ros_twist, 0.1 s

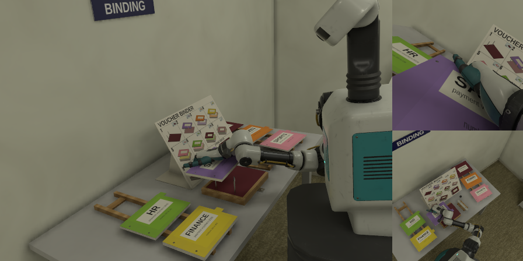R 497 -353 69, 38 11 -92, 91 -19 36, 0, tips 65 96 79, 22 44 67, 5 44 63, -12 43 59, -30 48 56. Base. Camera 194 748 696, 24 -90 -36, -97 -22 -9

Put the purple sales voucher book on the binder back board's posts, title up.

twist: {linear: {x: -0.002, y: 0.005, z: 0.003}, angular: {x: 0.00, y: 0.00, z: 0.00}}
gripper: {position: 0.000}
thumb: {thumb_x: 0.000, thumb_y: 0.000, thumb_z: 0.000}
index: {index_x: 0.000, index_y: 0.000, index_z: 0.000}
middle: {middle_x: 0.000, middle_y: 0.000, middle_z: 0.000}
ring: {ring_x: 0.000, ring_y: 0.000, ring_z: 0.000}
little: {little_x: 0.000, little_y: 0.000, little_z: 0.000}
cmd_vel: {linear: {x: -0.113, y: -0.127}, angular: {z: 0.00}}
